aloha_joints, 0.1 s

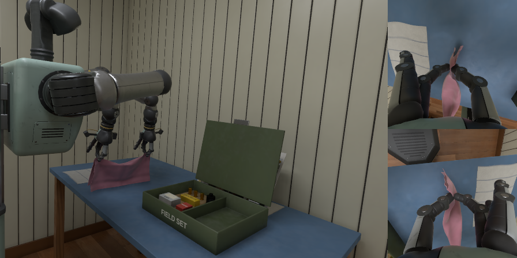R joints 102 -8 -100 100 -61 10 113, 345 200 970, -9 24 -97, 4 97 24, 0, tips 0 -5 145, 23 85 142, 0 10 145, -23 78 145. L joints 110 18 -122 85 -75 10 -117, 611 193 966, 11 23 -97, -1 -97 -23, 0, tips 0 5 145, 23 -84 143, 0 -11 146, -23 -87 141. Torso joints 747. Base. Camera -175 -929 1266, 71 70 -11, 71 -71 7
[1.922, 0.319, -2.138, 1.491, -1.312, 0.168, -2.049, 0.00, 0.000, 0.005, 0.145, 0.023, -0.084, 0.143, 0.000, -0.011, 0.146, -0.023, -0.087, 0.141, 1.786, -0.147, -1.739, 1.744, -1.072, 0.179, 1.966, 0.00, 0.000, -0.005, 0.145, 0.023, 0.085, 0.142, 0.000, 0.010, 0.145, -0.023, 0.078, 0.145, 0.747, 0.000, 0.000, 0.000]

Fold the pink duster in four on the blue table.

[1.911, 0.261, -2.149, 1.473, -1.295, 0.176, -2.007, 0.00, 0.000, -0.024, 0.125, 0.023, -0.088, 0.140, 0.000, 0.034, 0.114, -0.023, -0.089, 0.140, 1.782, -0.093, -1.764, 1.813, -1.048, 0.153, 1.973, 0.00, 0.000, 0.024, 0.125, 0.023, 0.086, 0.142, 0.000, -0.031, 0.116, -0.023, 0.078, 0.145, 0.747, 0.000, 0.000, 0.000]
